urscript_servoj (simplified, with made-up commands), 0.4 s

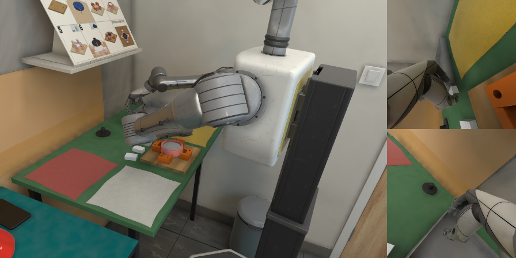R joints 46 48 -54 89 50 -51 25, 745 -248 87, 0 1 -100, 91 41 0, 40, tips 14 23 134, 26 79 135, 6 79 135, -11 43 72. L joints 60 -1 -93 76 2 -68 40, 592 -223 39, 59 31 -75, -47 88 -1, 9, tips 16 -34 134, 17 -70 135, 7 -49 68, -11 -47 60. Torso joints 760. Base. Camera -118 771 696, 40 -79 -46, -86 -50 10
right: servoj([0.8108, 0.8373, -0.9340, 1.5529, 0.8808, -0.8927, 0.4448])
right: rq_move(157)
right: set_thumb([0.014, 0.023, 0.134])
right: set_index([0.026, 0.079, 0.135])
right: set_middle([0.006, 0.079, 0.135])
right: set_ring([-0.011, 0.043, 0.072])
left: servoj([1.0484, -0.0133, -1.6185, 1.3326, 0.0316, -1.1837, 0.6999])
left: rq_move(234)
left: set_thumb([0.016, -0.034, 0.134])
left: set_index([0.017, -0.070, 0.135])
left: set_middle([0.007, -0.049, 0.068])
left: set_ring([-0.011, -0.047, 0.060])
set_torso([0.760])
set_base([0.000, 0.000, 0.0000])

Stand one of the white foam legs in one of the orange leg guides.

left: servoj([1.0273, 0.0398, -1.5147, 1.4953, 0.0491, -1.2756, 0.7836])
left: rq_move(255)
left: set_thumb([0.015, -0.040, 0.132])
left: set_index([0.018, -0.062, 0.133])
left: set_middle([0.007, -0.048, 0.068])
left: set_ring([-0.011, -0.046, 0.060])
set_base([0.000, 0.000, 0.0001])
